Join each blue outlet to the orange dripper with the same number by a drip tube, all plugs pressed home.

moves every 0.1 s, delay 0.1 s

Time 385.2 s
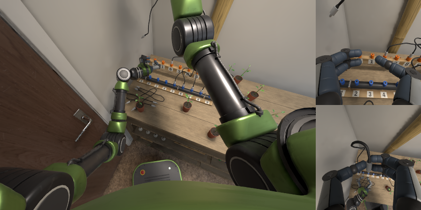C560 R503527429517577562598492483005t500489628i512511630m488512630e526552341 L492626408538517591592500461027t500523629i512478631m488479631e447644282

hold
hold
hold
hold
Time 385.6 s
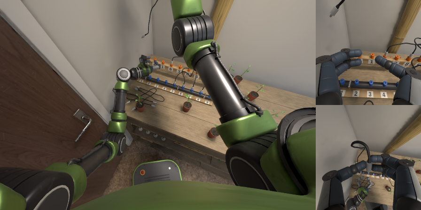C560 R503527429517577562598492483005t500489628i512511630m488512630e526552341 L492626408538517591592500461027t500523629i512478631m488479631e447644282

L500498500501499501500
L497495506505495506500
L494491513510489513500
L490485520515483519500
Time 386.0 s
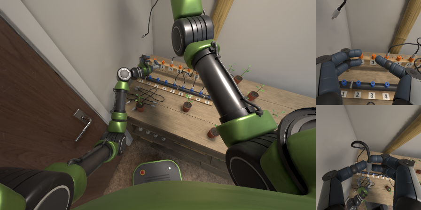C560 R503527429517577562598492483005t500489628i512511630m488512630e526552341 L492625410535516593593505464027t500523629i512478631m488479631e448644282

L488480524520479523500
L486478526523476525500
L485478528524475526500
L485479530522477525500
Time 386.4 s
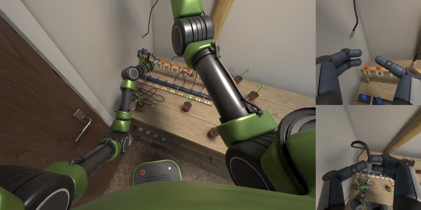C560 R503527429517577562598492483005t500489628i512511630m488512630e526552341 L486619419508498600593536494027t500523629i512478631m488479631e451643284

L486479531519481524500
L488483527515485520500
L491486521511489516500
L494492512507494510500
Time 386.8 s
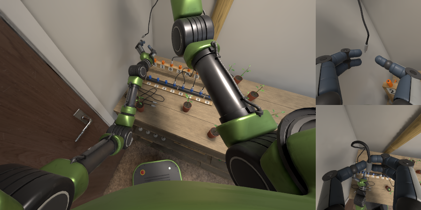C560 R503527429517577562598492483005t500489628i512511630m488512630e526552341 L481612429489475596578558524027t500523629i512478630m488479631e455639289

hold
hold
hold
hold
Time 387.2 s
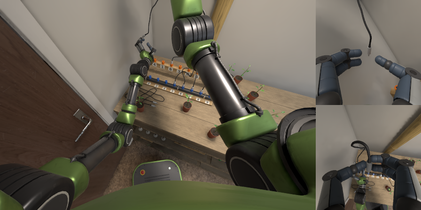C560 R503527429517577562598492483005t500489628i512511630m488512630e526552341 L480610432488470595573562529027t500523629i512478630m488479631e456637292

hold
L500499499
hold
L500499499
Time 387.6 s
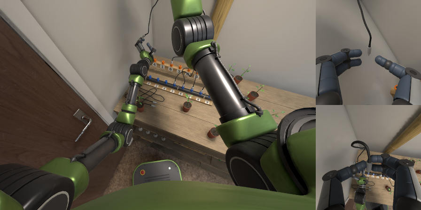C560 R503527429517577562598492483005t500489628i512511630m488512630e526552341 L480610432488470595573562529027t500523629i512478630m488479631e456637292

hold
hold
L500496510
L499493520500500499500
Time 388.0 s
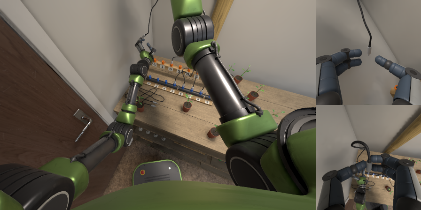C560 R503527429517577562598492483005t500489628i512511630m488512630e526552341 L480610432488470595573562529027t500523629i512478630m488479631e456637292

L498490528
L497491527
L497492522500500499500
L498493515
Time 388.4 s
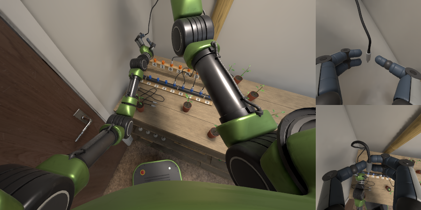C560 R503527429517577562598492483005t500489628i512511630m488512630e526552341 L480608442487470595573561529027t500523629i512478630m488479631e456631299

L499495508
L499497502
hold
hold
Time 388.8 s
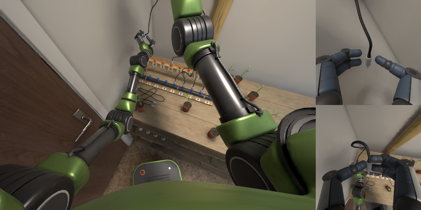C560 R503527428517577562598492483005t500489628i512511630m488512630e526552341 L479606445487470595574561529027t500523629i512478630m488479631e456627303

hold
hold
L500499499500501500500t500496500i500504500m500504500
L500500499501501500500t500495500i500505500m500505500
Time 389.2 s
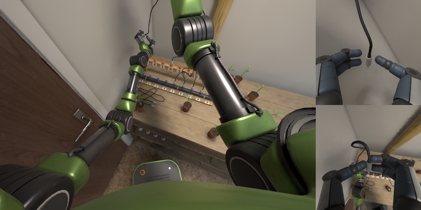C560 R503527429517577562598492483005t500489628i512511630m488512630e526552341 L479607445487470595574561529027t500523629i512479630m488479631e456627303

Lt500495500i500505500m500505500
L499499499t500495500i500505500m500505500
Lt500495500i500505500m500505500
Lt500495500i500505500m500505500
